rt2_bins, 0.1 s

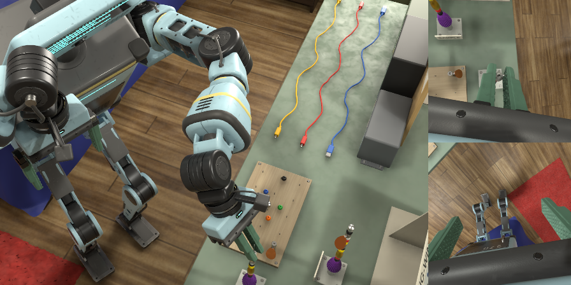R 439 -164 408, 0 0 -100, 0 -100 0, 110. L 709 38 200, 57 9 -82, 17 -99 1, 11. Base. Camera 982 -297 1142, -45 38 -81, 66 75 -1

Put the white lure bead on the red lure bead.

0 128 128 128 128 128 128 0 128 128 128 128 128 128 203 128 128 128
